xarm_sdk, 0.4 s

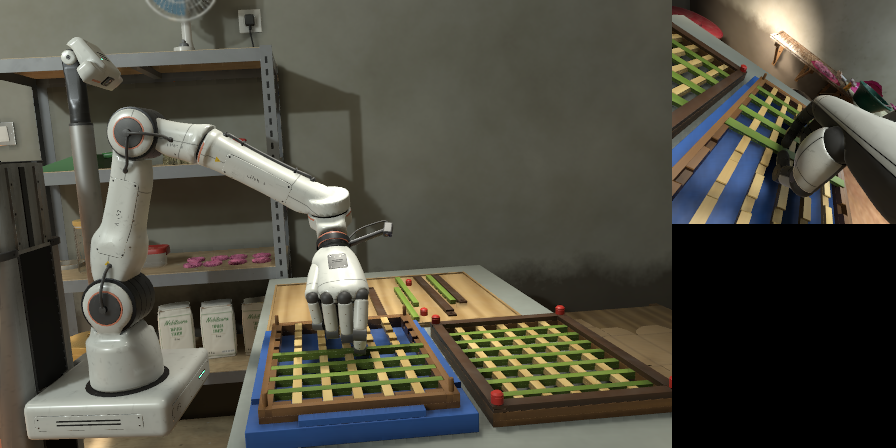R 568 -168 809, 6 -8 -99, 8 -99 9, 0, tips 24 52 154, 25 82 158, 9 64 89, -15 61 80, -31 60 72. Base. Camera 594 -1077 1171, -6 99 -14, 100 5 -6
arm.set_servo_cartesian([567.7, -168.1, 809.4, 175.0, -3.2, 4.8])
arm.set_gripper_position(0)
arm.move_thumb(24.3, 52.2, 154.3)
arm.move_index(25.5, 81.5, 157.6)
arm.move_middle(9.2, 63.9, 88.9)
arm.move_ring(-14.8, 60.6, 79.5)
arm.move_little(-31.4, 59.7, 72.4)
base.move(0.0, 0.0, 0.0)

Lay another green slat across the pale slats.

arm.set_servo_cartesian([567.6, -168.6, 803.4, 180.9, -3.0, 5.0])
arm.move_thumb(26.1, 60.5, 150.4)
arm.move_index(26.9, 73.7, 153.5)
arm.move_middle(9.2, 63.9, 88.8)
arm.move_ring(-14.2, 60.3, 79.5)
arm.move_little(-30.7, 59.6, 72.5)
